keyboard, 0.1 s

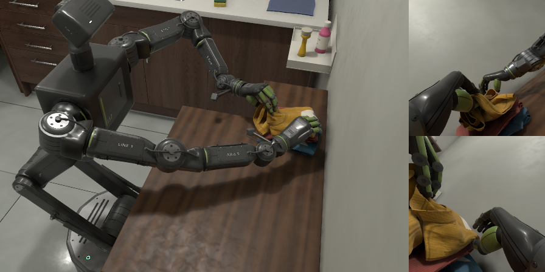R 362 856 919, 68 56 47, 46 -83 32, 24, tips 15 27 124, 21 67 125, 4 66 125, -13 66 122, -28 68 109. L 240 839 999, 64 47 -60, -35 88 32, 0, tips 12 -39 125, 20 -51 126, 4 -53 127, -12 -47 122, -28 -49 109. Base. Camera 933, 0 70 72, 100 -1 0

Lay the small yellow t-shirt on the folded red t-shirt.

R> a3 r1 s3
